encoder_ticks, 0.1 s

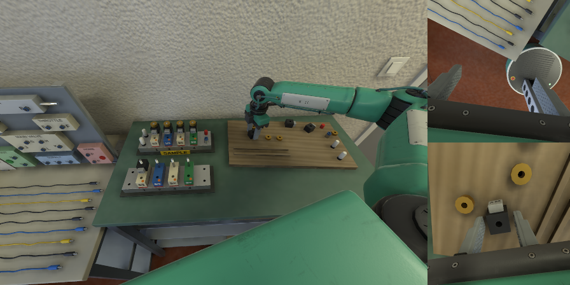R joints 81 63 -91 105 -96 83 -48, 550 -365 41, -1 -1 -100, -100 -1 1, 44. L joints 7 99 17 123 110 -104 37, 382 448 290, 0 0 -100, 0 -100 0, 110. Torso joints 624. Base. Head -20 49. Camera 127 -26 562, 62 -23 -75, -34 -94 0
2967,2765,1016,3246,951,2993,1500,44,2125,3169,2237,3449,3305,861,2464,110,624,0,0,2048,1820,2602

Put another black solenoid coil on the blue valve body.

2966,2767,1015,3250,945,2990,1503,4,2124,3170,2237,3449,3305,861,2464,110,623,0,0,2048,1820,2602
